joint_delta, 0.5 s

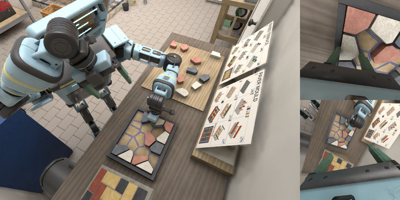R joints 157 8 -77 61 -62 102 -89, 471 12 495, 19 31 -93, 39 85 36, 110. L joints 102 41 -75 107 -99 98 88, 488 191 56, 0 0 -100, 42 -91 0, 56. Torso joints 411. Base. Camera 819 -101 927, -44 34 -83, 62 78 -1

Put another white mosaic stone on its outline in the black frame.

L502500501500502502500515 B500500500
